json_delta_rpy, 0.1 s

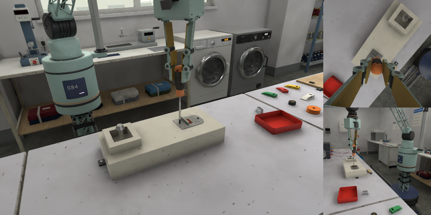R 880 292 249, 0 0 -100, -88 -48 0, 31. Camera 1455 -29 461, -82 36 -45, 43 90 -5

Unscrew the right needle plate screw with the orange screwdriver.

{"arm": {"position": {"x": 1.0, "y": -0.5, "z": -0.7}, "rotation": {"roll": 0.0, "pitch": 0.0, "yaw": -9.0}, "grip": 0.01}}
